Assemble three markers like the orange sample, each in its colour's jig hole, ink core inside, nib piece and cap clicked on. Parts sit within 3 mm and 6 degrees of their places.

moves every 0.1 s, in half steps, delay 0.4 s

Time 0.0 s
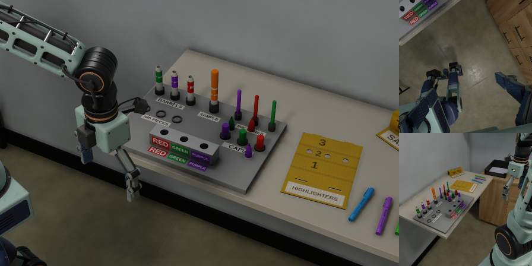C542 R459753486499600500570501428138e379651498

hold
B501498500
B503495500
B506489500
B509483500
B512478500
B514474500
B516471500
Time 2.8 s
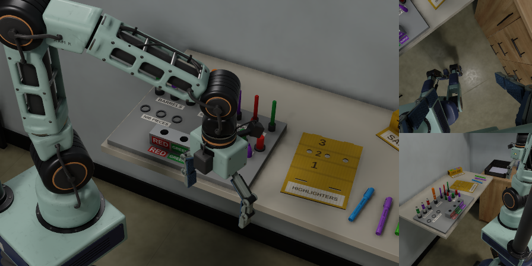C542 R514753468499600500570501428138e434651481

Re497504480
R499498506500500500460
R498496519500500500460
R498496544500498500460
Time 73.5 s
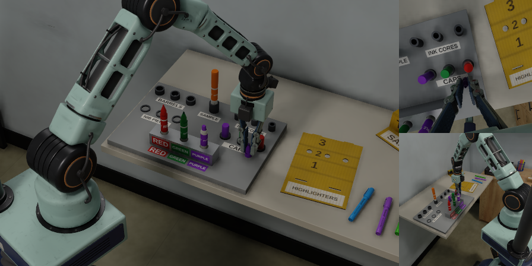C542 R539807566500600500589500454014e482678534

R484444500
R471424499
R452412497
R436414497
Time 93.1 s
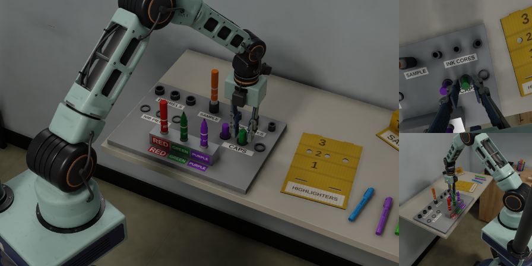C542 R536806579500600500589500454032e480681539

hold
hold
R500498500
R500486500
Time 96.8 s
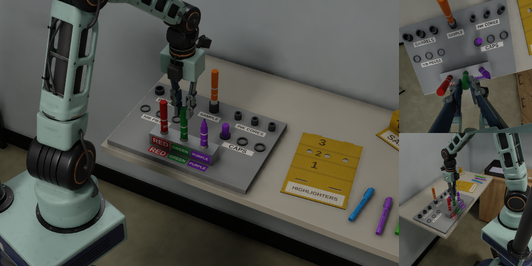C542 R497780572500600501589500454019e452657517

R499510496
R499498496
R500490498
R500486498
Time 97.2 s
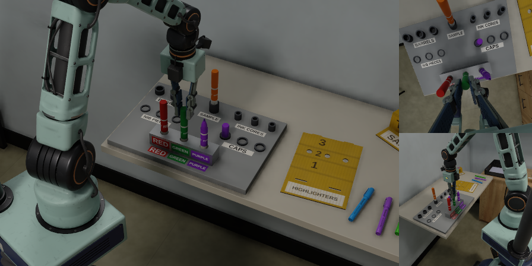C542 R497780572500600501589500454019e452657517

R500488500
hold
hold
hold
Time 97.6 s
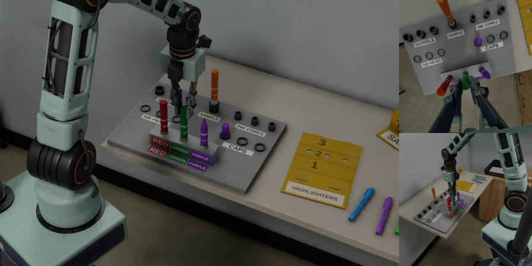C542 R497779572500600501589500454019e452656516

R500506498
R500512500
R500510500
R500504500500500500513
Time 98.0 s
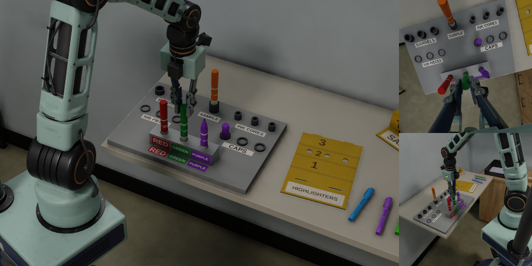C542 R497778572500600501589500454019e451656516

hold
hold
hold
R500498500
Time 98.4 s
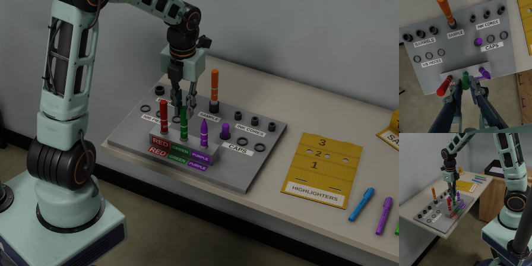C542 R497780572500600501589500454020e452657517

R500486500
R502470500
R502452501
R507444503
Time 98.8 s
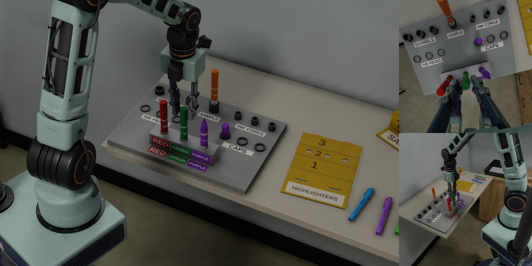C542 R497780572500600501589500454032e452657517

R527460512
R550490521e519514537
R571526533498502500500e537530563
R579552537
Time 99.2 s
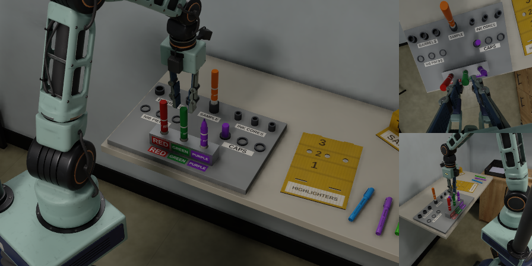C542 R497770572500600501589500455032e450655512

R578570535
R571580533
R557586526
R543584519
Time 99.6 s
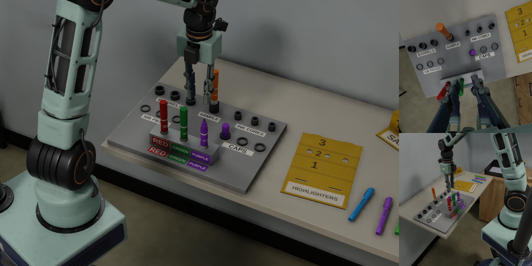C542 R511774578500600500589500454032e457661524

R526566513
R510544506
R502520501
hold
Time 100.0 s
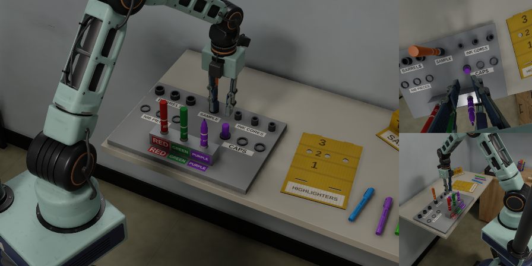C542 R523791584499600499589500454032e469672536

hold
hold
R498506500
R498514500
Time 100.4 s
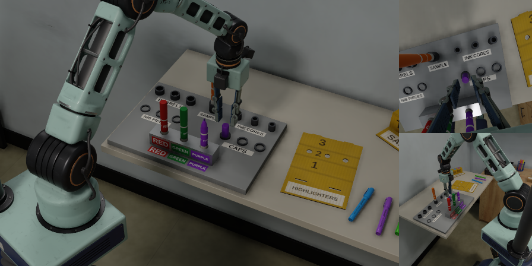C542 R525797585500600500589500454032e471675538

R500524500
R500530500
R500532500
R500528500
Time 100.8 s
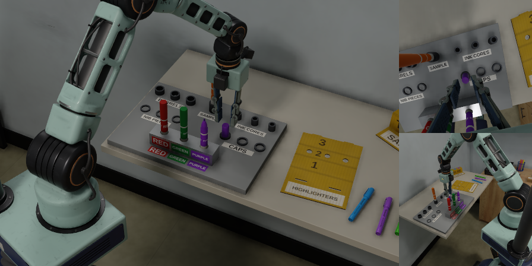C542 R525798585500600500589500454032e472675539

R500518500
R500510500
R500504500
hold
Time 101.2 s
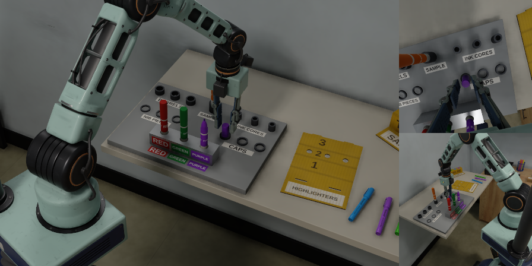C542 R525805585500600500589500454032e473678541

R500500500500498500476
hold
R500500500500500500500
hold
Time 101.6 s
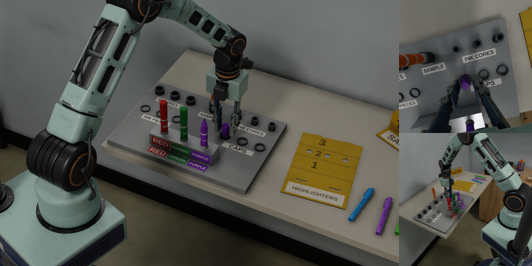C542 R525806585500600500589500454032e474679541

hold
hold
R500498500
R500488500
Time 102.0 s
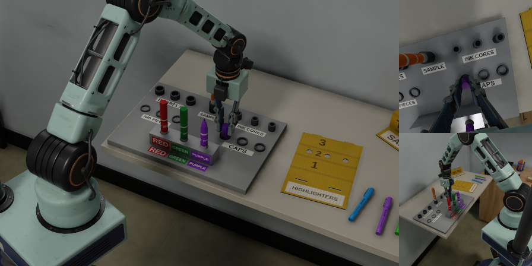C542 R525806585500600500589500454019e474679541

R500476500
R497452497
R494432491
R488416482
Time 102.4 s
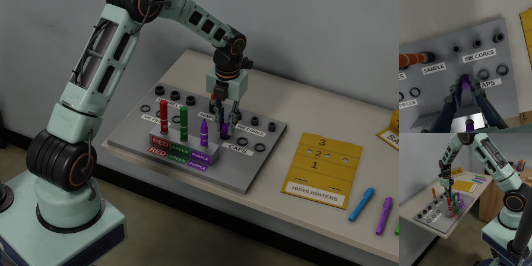C542 R525805585500600500589500454019e474678541

R481412474
R475412465
R468420458
R462428451
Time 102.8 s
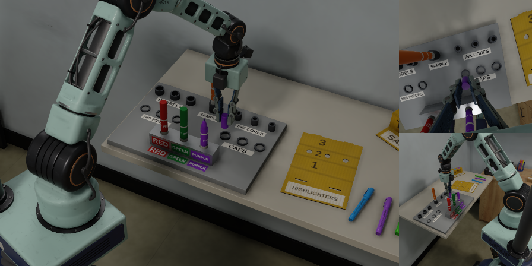C542 R523792583500600501589500454019e469671535

R459436448
R461456449
R467480456
R480502474
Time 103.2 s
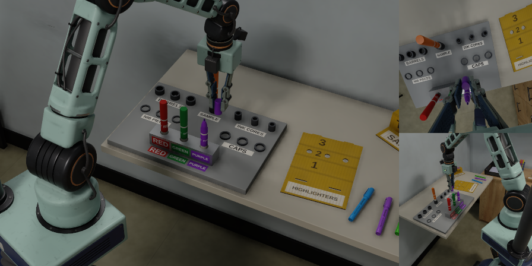C542 R517774574501600501589500454019e460661522

R491514488
R497514497
hold
hold
